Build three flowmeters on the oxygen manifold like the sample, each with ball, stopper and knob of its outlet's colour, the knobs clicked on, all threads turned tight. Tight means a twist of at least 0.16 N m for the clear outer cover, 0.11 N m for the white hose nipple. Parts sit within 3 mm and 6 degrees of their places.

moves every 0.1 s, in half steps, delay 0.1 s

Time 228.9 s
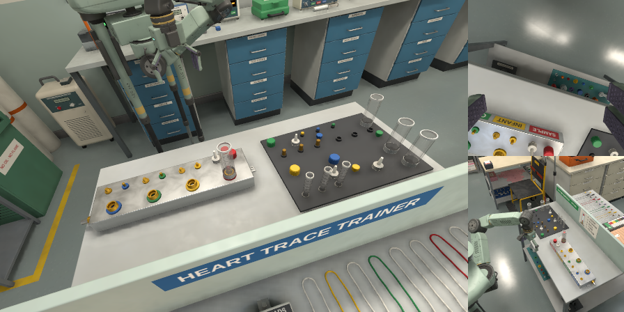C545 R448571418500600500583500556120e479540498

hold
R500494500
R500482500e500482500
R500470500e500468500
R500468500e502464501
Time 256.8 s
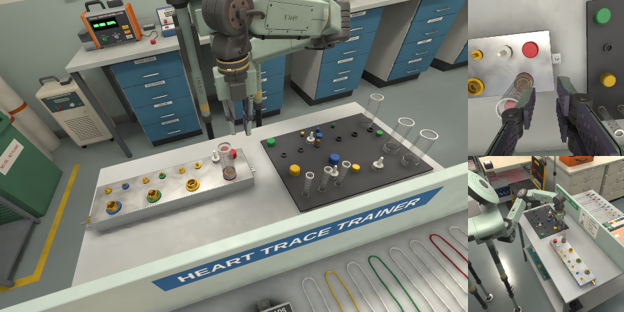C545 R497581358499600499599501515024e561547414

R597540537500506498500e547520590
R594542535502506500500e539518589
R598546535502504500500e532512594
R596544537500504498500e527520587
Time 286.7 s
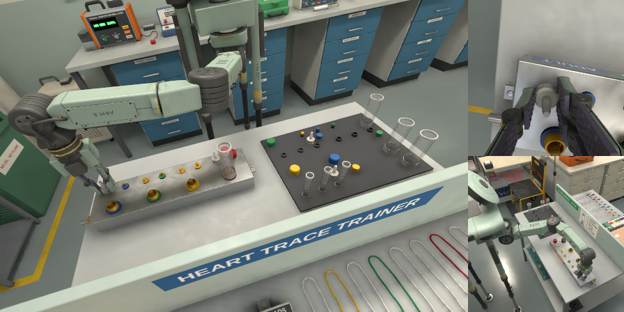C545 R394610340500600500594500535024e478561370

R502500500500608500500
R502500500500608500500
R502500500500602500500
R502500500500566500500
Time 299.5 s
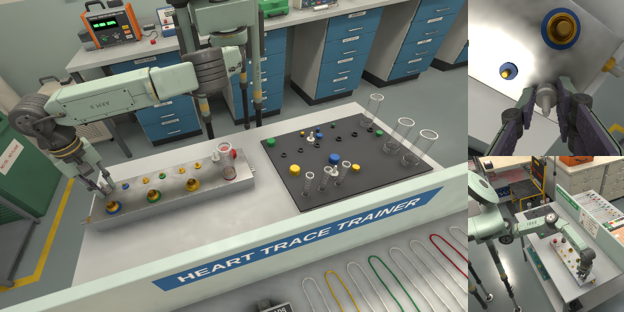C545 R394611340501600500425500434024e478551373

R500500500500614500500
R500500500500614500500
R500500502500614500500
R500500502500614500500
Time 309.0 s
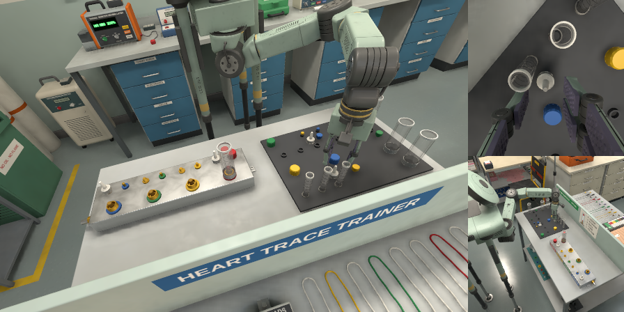C545 R558608349500600500414500551039e572550438

R502550498
R502560500
R500550500
R500534500
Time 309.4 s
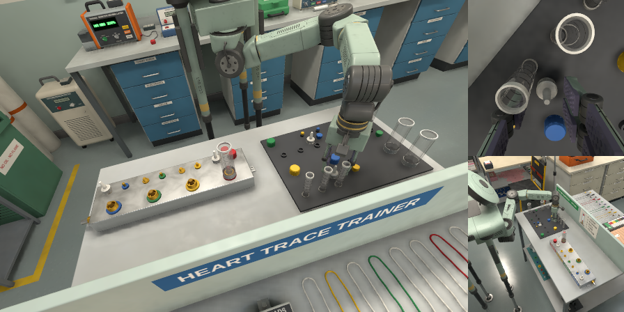C545 R559618349500600500414500551039e573554438

R500518500
R500508500
hold
hold
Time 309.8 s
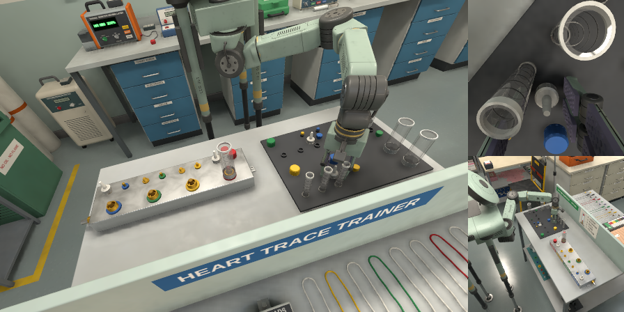C545 R559621349500600500414500551039e574556438

R500500500500500500478
hold
hold
hold
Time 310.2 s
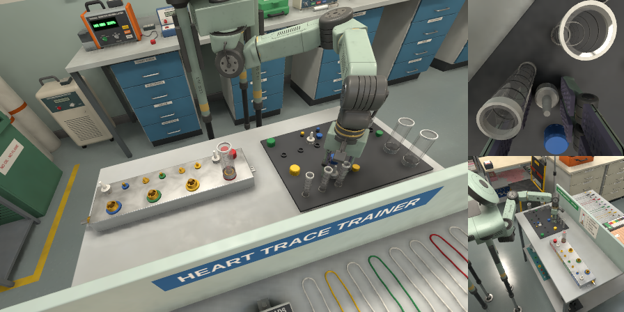C545 R559621349500600500414500551029e574556438

hold
hold
hold
R500500500500500500490
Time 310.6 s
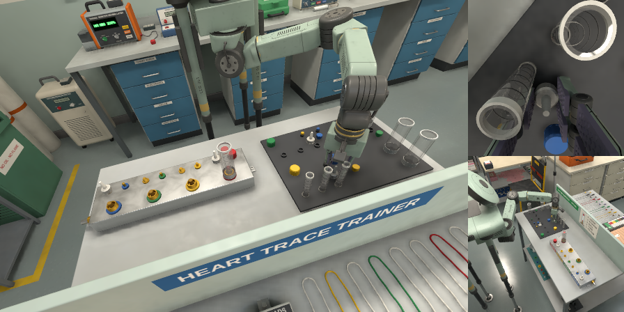C545 R559621349500600500414500551024e574556438

hold
hold
hold
hold
R500484500
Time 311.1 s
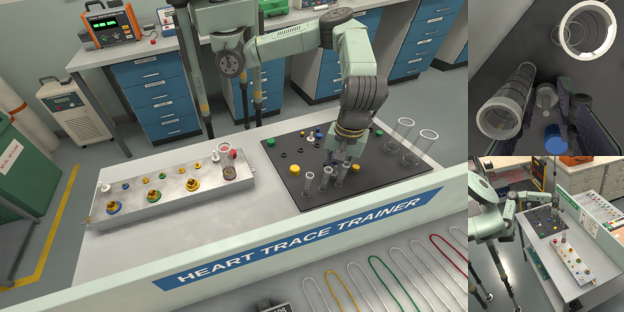C545 R559621349500600500414500551024e574556438

R500464500
R500436500
R496412499500498500500
R490398500500496500500
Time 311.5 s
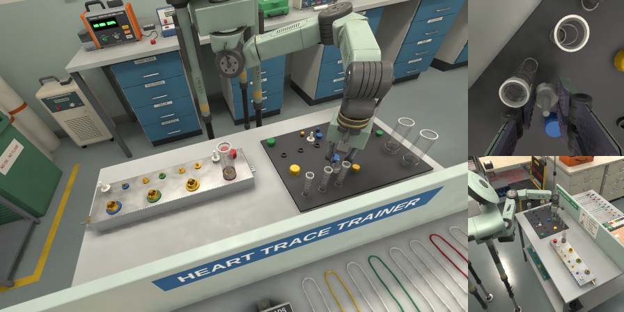C545 R559614349500600500414500551024e573553438

R478400501500492500500
R456414499500486500500
R432434498502478500500e487482480
R407456498502470500500e488490474
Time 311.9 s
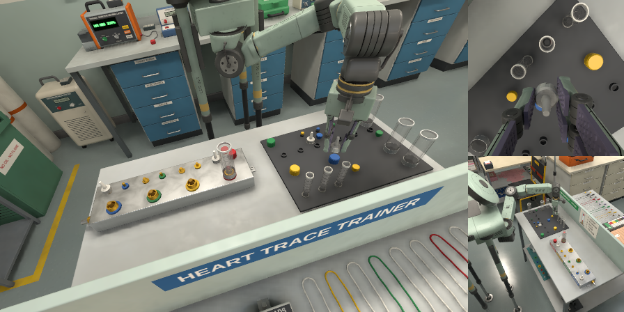C545 R552592349500600499410501544024e569543438

R393470498500464500500e482484471
R389476501500462500500e483492465
R385478501500462502500e480492458
R385480499502462502500e479494452
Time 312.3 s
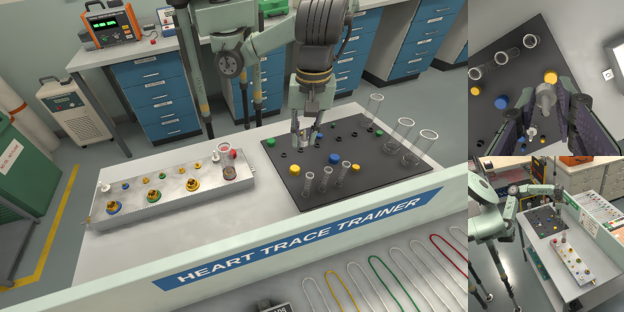C545 R530586349501600500402501520024e566540431

R389480499502462502500e474492447
R385478499500462502500e468488446
R389480499500462500500e464494442
R387482499500462500500e459492439
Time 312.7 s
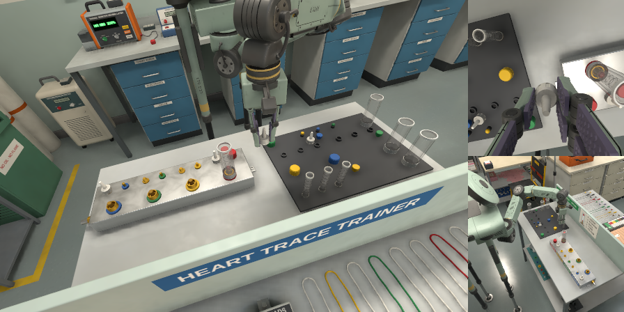C545 R509582348500600500400500496024e560538421

R387488499500462502500e458504433
R385492499500462502500e451500434
R387500499500462502500e446508431
R389510499500462500500e441502436
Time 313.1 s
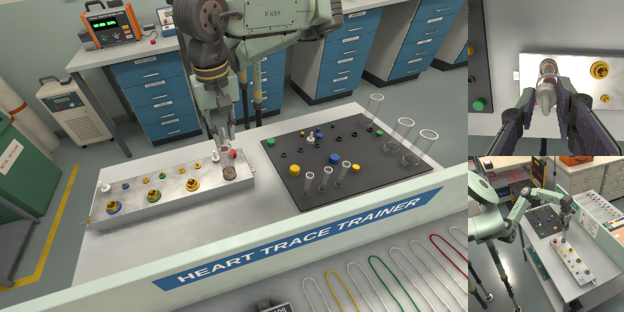C545 R485579348500600500405500469024e551537407

R389520499500462500500e439512436
R391530497500462500500e437516438
R391538497500464502500e436514444
R393540500498464502500e431506451
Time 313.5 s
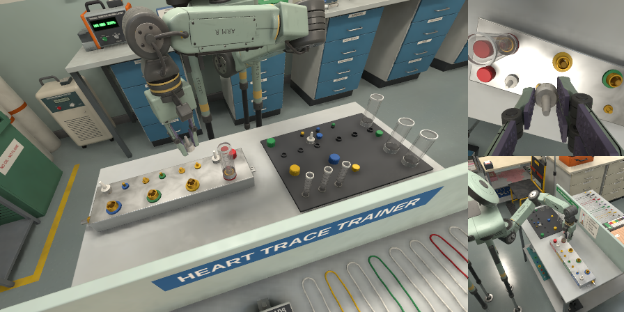C545 R459584348501600501419501442024e537539393

R393540500498464502500e427522446
R391542499500462502500e421526447
R395542498500464502500e420518457
R403542499498466500500
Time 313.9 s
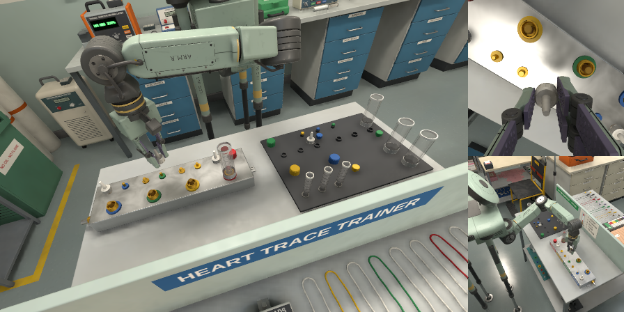C545 R436592348500600501437501423024e522543382

R419540500498472500500
R441536499500480502500
R468526499500490502500
R490512498500496502500
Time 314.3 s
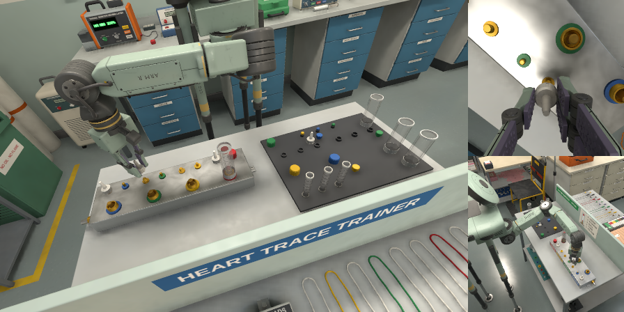C545 R421600348501600500451501413024e507545376

R498504500
hold
hold
R500518502
R500534502500502500500
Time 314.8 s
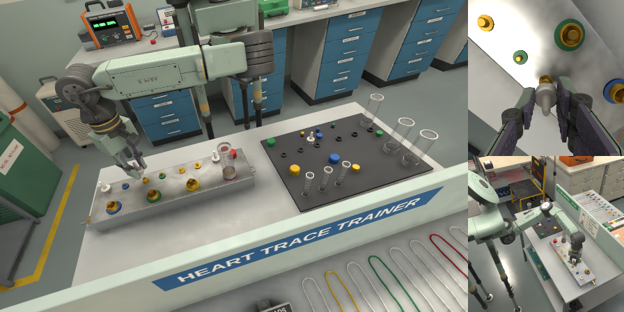C545 R420601348500600500452500412024e506545376

R500534502500516500500
R500520500500530500500
R500512500500536500500
R500510500500538500500
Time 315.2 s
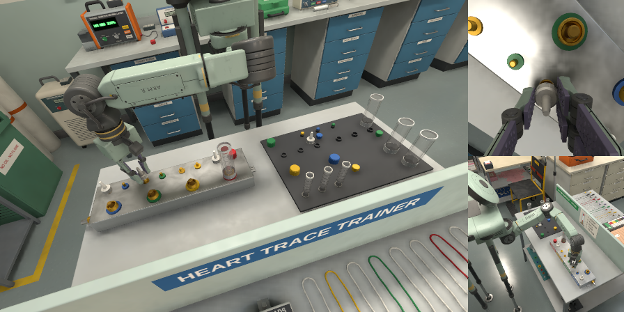C545 R420607348500600500446500416024e506549375

R500508500500540500500
R500506500500540500500
R500504500500538500500
R500504500500538500500
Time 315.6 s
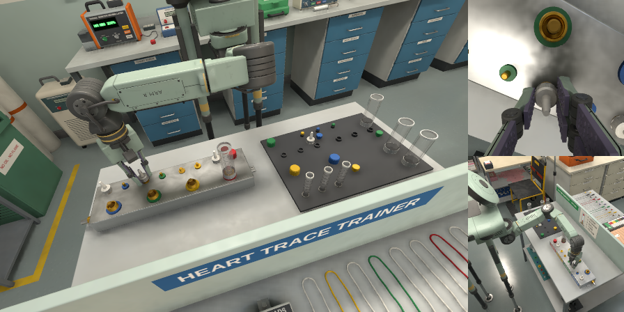C545 R420609348500600500422500437024e507551374

R500504500500538500500
R502506500500536500500
R500504500500522500500
R500504500500508500500
